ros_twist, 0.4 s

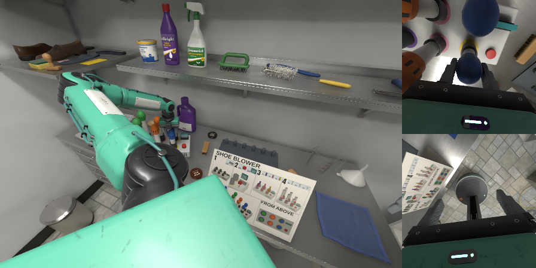R 499 -41 458, 0 0 -100, 0 -100 0, 110. L 209 774 176, 0 1 -100, 92 -39 0, 48. Base. Head 65 40. Camera 89 76 758, 32 69 -65, 91 -42 0

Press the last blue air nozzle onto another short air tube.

right_twist: {linear: {x: 0.000, y: -0.001, z: 0.000}, angular: {x: 0.00, y: 0.00, z: 0.00}}
right_gripper: {position: 0.110}
left_twist: {linear: {x: -0.001, y: 0.000, z: -0.014}, angular: {x: 0.00, y: 0.00, z: 0.00}}
left_gripper: {position: 0.038}
cmd_vel: {linear: {x: 0.000, y: 0.000}, angular: {z: 0.000}}
head: {pan: 0.00, tilt: 0.00}
